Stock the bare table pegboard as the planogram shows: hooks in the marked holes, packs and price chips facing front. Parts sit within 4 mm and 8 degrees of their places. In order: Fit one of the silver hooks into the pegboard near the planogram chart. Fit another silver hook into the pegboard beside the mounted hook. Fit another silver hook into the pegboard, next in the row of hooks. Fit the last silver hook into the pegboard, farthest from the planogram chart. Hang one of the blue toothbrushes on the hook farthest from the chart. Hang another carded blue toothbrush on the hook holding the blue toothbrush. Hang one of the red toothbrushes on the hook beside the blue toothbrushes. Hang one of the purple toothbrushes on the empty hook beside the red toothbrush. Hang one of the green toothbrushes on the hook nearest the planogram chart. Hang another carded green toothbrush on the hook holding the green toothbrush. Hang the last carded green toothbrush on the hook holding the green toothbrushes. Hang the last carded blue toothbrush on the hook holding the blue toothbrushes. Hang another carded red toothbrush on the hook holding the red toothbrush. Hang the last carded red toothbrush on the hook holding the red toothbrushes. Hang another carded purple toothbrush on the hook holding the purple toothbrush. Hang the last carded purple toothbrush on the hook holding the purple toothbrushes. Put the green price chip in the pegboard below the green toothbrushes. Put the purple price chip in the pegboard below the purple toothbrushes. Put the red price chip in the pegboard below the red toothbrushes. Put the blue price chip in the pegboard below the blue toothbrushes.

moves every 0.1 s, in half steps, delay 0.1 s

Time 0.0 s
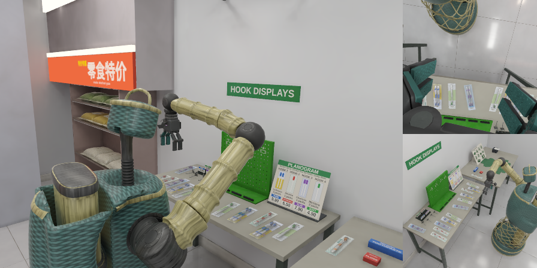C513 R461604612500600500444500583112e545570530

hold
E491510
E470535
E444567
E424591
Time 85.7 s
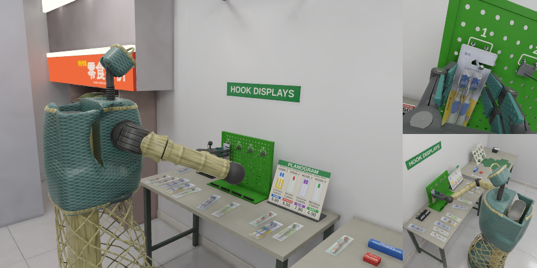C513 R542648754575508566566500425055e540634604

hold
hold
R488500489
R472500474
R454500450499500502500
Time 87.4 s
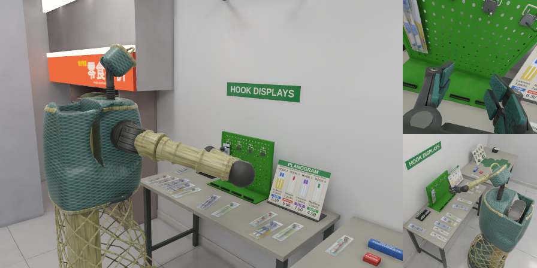C513 R551657691562556555567499425065e540613543

R562524399479500524500
R565524399476500525500e469464427
R565524399476500525500
R562528399479500524500
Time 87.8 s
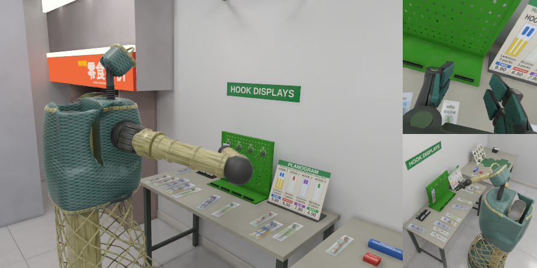C513 R565662669550574544567499426065e533603524

R562530399479502524500
R562532399476502525500
R559534400476500525500e485490476
R557538399477500523500e488498482
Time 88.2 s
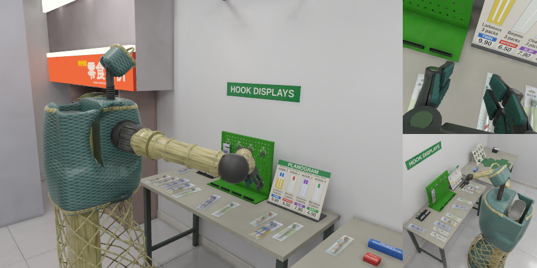C513 R578669647535589531567500425065e528597515

R555542399477500523500e492504490
R551546402477500523500
R545554407477500523500
R533564414477502523500
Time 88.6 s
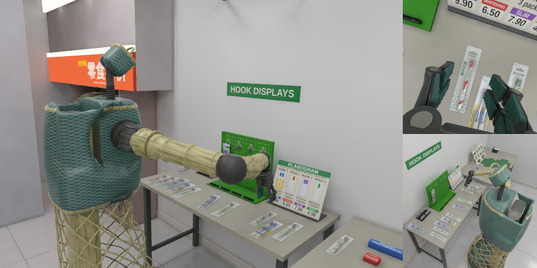C513 R591678625517597516567500426065e525597511

R521566425480502520500
R509554446485500516500
R504536469489500509500
R499516487
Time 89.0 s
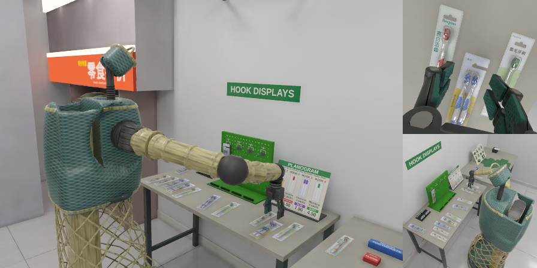C513 R596692607500600502567501426065e527600515

hold
hold
hold
hold
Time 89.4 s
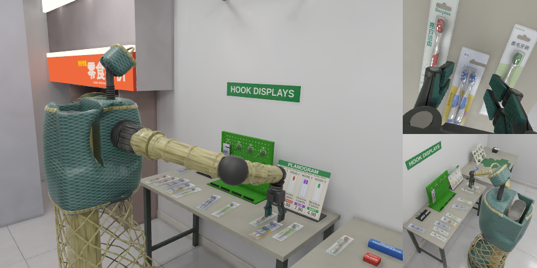C513 R596693606500600500567500425065e527600515

hold
hold
R498496503
hold
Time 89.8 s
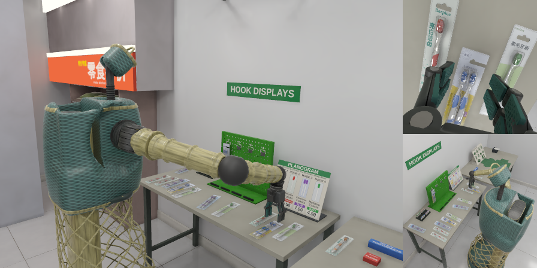C513 R596693607500600500567500425065e528600515

hold
R500500500
hold
R496506499
R492516497
R490526493
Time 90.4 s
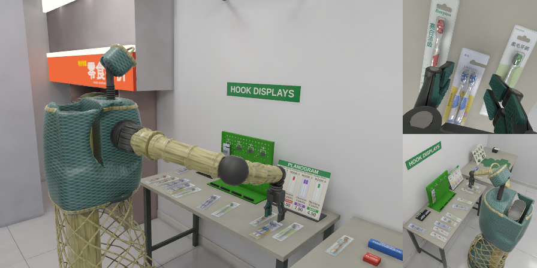C513 R596694607500600500567500425065e528600515

R491534492
R493534496500500500484
R496526499
R497514501
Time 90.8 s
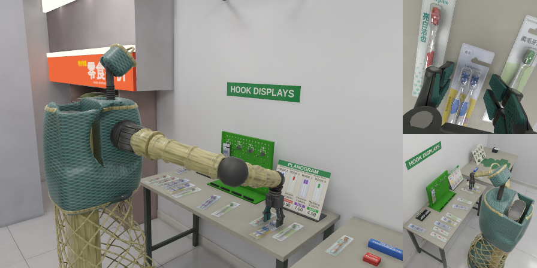C513 R594701605500600500567500425060e527601515

hold
hold
R500498500500500500484
hold
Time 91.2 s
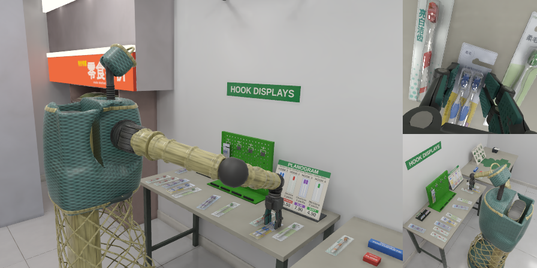C513 R594703605500600500567500425049e528602515

hold
R499498502500500500497
hold
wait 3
R499488502
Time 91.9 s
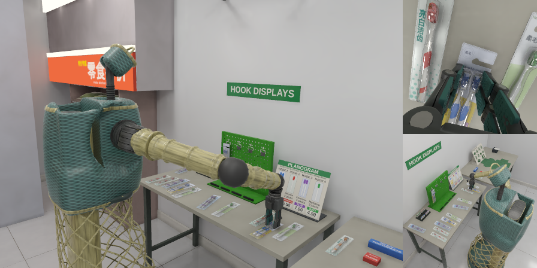C513 R594703605500600500567500425034e528602515

R499476504
R498454513503500495500e493494488
R495434530508500491500e487490480
R486422553515500484500
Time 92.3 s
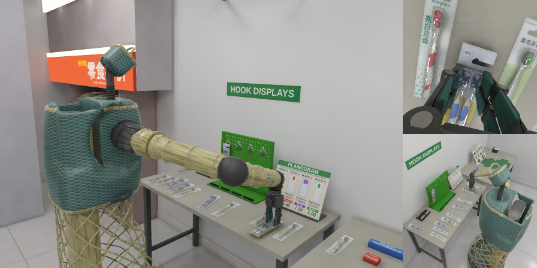C513 R594698607502600501567500425034e527601514

R478420577520500477500
R464428591522500474500
R451436602525500473500
R443446604525500473500
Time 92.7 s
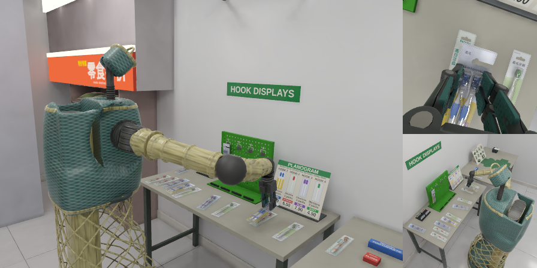C513 R588680624520597517567499425034e524597510

R440452604525500473500e504510508
R439458606525498473500
R436460607525498473500
R435462606525498473500
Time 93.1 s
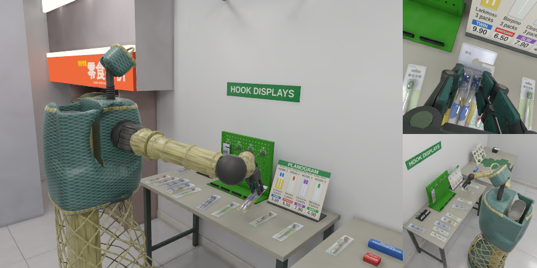C513 R576669647539586534567499425034e527599514

R433466604524498475500
R434468607524500475500e530538556
R434468607525500473500
R432472606525500473500
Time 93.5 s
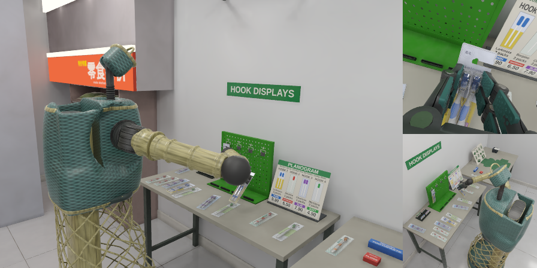C513 R561662670554569548567500426034e533606526

R434470607525498473500
R434472607523498472500e528564595
R434474607523500472500
R435476608525500473500
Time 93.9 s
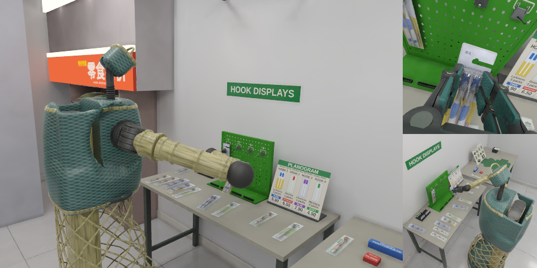C513 R549656691564550558567499426034e539615541

R437476609526500472500
R439478611524500471500e504572625
R442478613523500472500
R452482612523500472500
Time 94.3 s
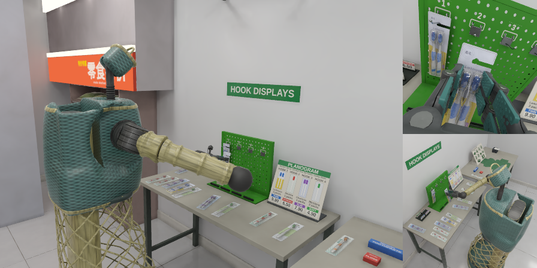C513 R533650717573521565567500426034e541633574

R468484610522500474500
R487488595516500479500
R505492573510500485500
R513498542506500492500
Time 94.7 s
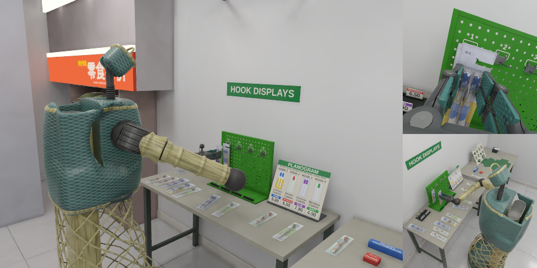C513 R528647738574501567567499426034e540638593

R514500519
R511502505e499504497
hold
hold
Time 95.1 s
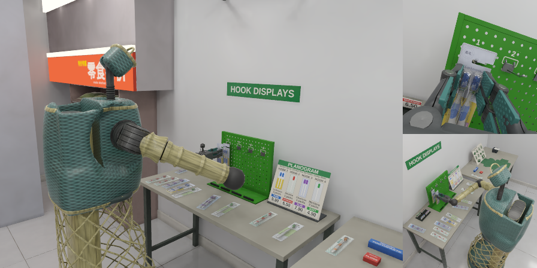C513 R530646744574496567567499425034e539639598

hold
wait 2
R501500498
hold
hold
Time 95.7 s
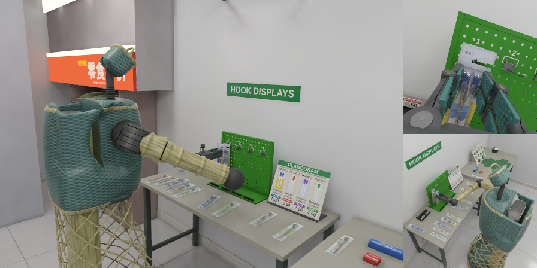C513 R530646744574497567567499426034e539640597

hold
R502502504
R507502507
R511500509
R511500512
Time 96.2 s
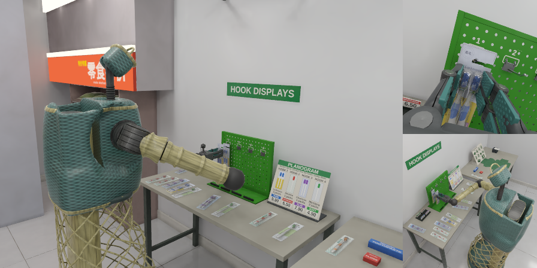C513 R531647744574497567567499426034e539640597

R511502512
R511504512
R516506515
R519506518
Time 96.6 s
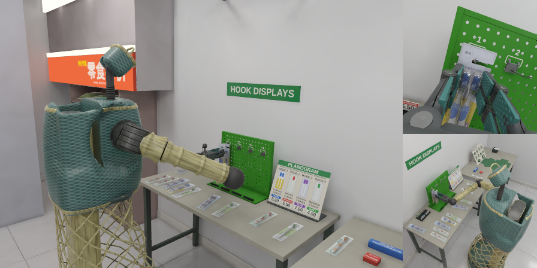C513 R534647747574497567567499425034e539639599

R519504518
R516502515
R509500508
hold
